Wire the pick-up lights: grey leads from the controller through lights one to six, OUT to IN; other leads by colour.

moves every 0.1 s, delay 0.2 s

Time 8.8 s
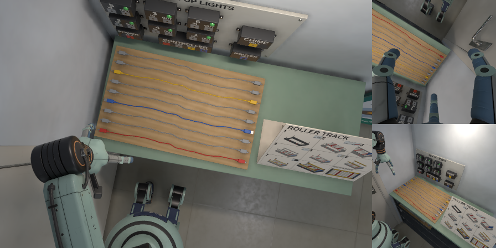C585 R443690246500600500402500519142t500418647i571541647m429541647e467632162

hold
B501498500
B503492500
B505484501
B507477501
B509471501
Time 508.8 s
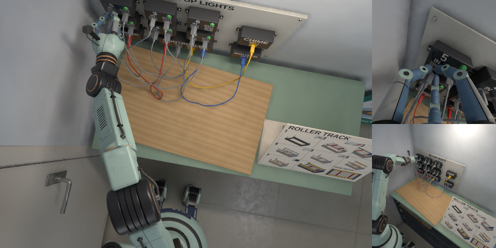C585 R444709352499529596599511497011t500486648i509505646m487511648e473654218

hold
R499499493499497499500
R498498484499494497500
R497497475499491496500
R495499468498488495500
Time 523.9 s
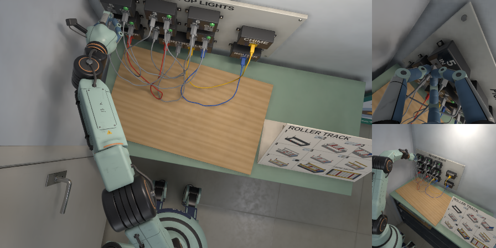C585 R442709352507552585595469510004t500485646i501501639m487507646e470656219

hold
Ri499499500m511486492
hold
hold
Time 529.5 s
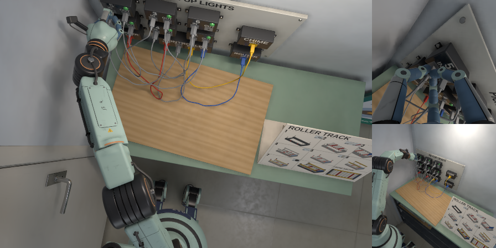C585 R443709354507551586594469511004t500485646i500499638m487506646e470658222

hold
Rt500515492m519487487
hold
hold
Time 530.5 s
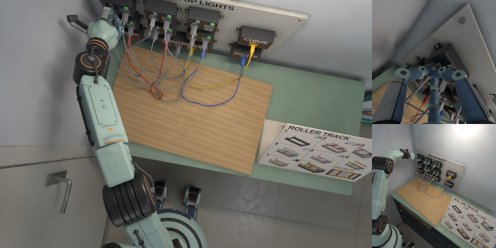C585 R443709355508551586594469510003t500485645i500500638m489508646e470659222

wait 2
R501502502m517484487
R500500498
hold
R501499499t500512494i497498498m514485489
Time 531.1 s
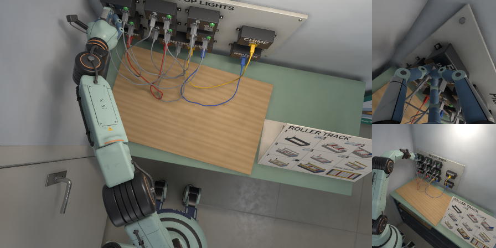C585 R443709355508551586594469510003t500485645i500500638m489508646e470659222

Rt500511495i498500499m511486491
hold
Rt500509496i498499499m510490493
R500500500t500503499i499500500m503496498
Rt500499500i501500500m499501500
R500498497t500497500i503502501m497502500
R500496493t500495500i505503501m496502500
R499493485t500483500i521512506m484508500
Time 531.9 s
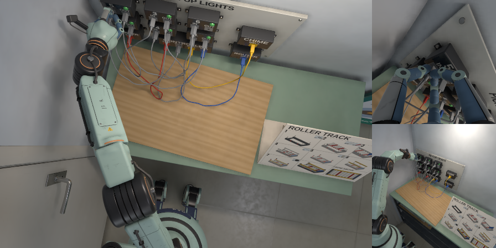C585 R443709355508551586594469510004t500484646i500500638m488508646e470658222

R497490479t500478500i527515507m481510501
R496490473t500484500i525514506
R496490470t500493500i516509503
R497489468500499500500i508505501
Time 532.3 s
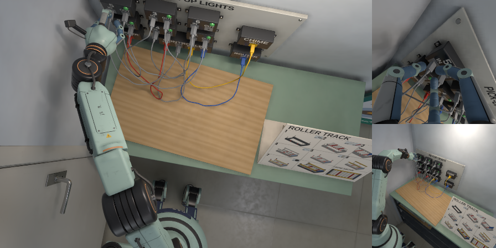C585 R442706349508551586594468510035t500469647i516509643m476514646e471654217

R497489467500497500500i504503501
R497489464500496500500
R498489461499495500500i502501500
R500490459499495500500
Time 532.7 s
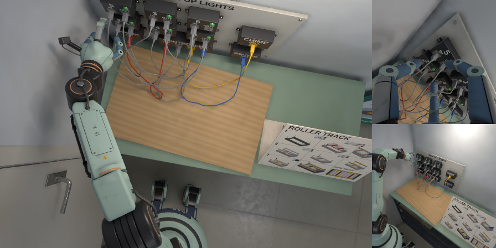C585 R441701335506550586594468512058t500461647i531518646m467519647e474645205

R501493461499496500500
R501495465499496500500
R501496471500497500500
R501497477500497500500
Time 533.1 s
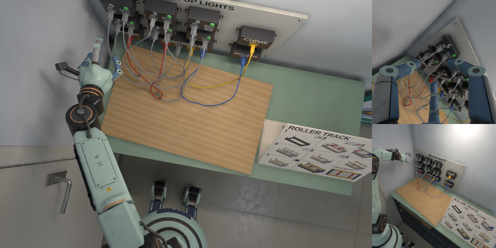C585 R440697318500551586593468519060t500461647i533519646m467519647e480637191

R501498482
R501499490499499500500
hold
hold
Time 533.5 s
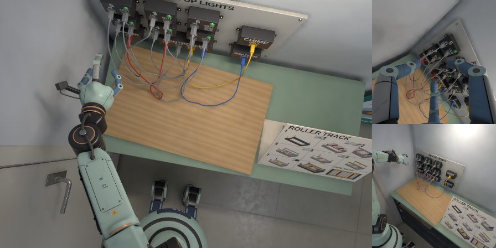C585 R441695307496550586592468523060t500461647i533519646m467519647e485634182

hold
hold
hold
hold
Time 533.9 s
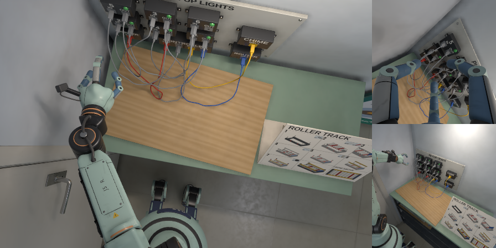C585 R441695306496551586592468523060t500461647i533519646m467519647e485634181

hold
hold
hold
hold
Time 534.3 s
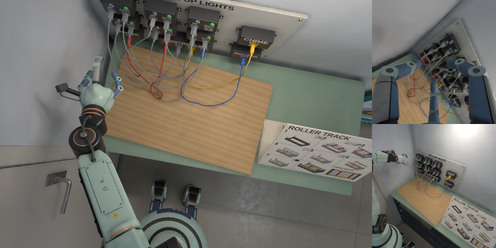C585 R441695306496551586592468523060t500461647i533519646m467519647e485634181

hold
hold
hold
hold
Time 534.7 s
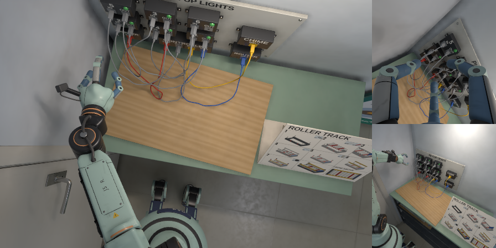C585 R441695306496551586592468523060t500461647i533519646m467519647e485634181

done
